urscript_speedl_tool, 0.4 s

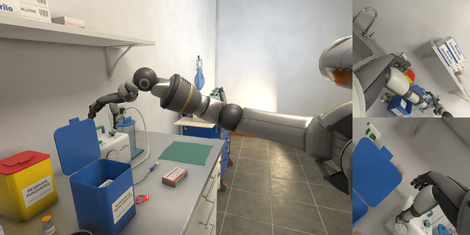R -247 178 628, -33 94 5, -93 -34 15, 76, tips 13 -5 104, 18 84 105, 3 83 105, -11 84 102, -23 84 88. L -147 -56 138, -11 3 99, 96 -26 11, 81, tips 13 10 103, 18 -89 104, 3 -89 105, -11 -90 102, -24 -88 86. Camera 459, -1 26 96, 100 3 0

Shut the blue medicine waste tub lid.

speedl(in_tool([0.164, 0.037, 0.010, -0.02, 0.00, 0.00]), a=5) # right
rq_move(13) # right
set_thumb([0.000, 0.000, 0.000]) # right
set_index([0.000, 0.000, 0.000]) # right
set_middle([0.000, 0.000, 0.000]) # right
set_ring([0.000, 0.000, 0.000]) # right
set_little([0.000, 0.000, 0.000]) # right
speedl(in_tool([0.000, 0.000, 0.001, 0.00, 0.00, 0.00]), a=5) # left
rq_move(0) # left
set_thumb([0.000, 0.000, 0.000]) # left
set_index([0.000, 0.000, 0.000]) # left
set_middle([0.000, 0.000, 0.000]) # left
set_ring([0.000, 0.000, 0.000]) # left
set_little([0.000, 0.000, 0.000]) # left
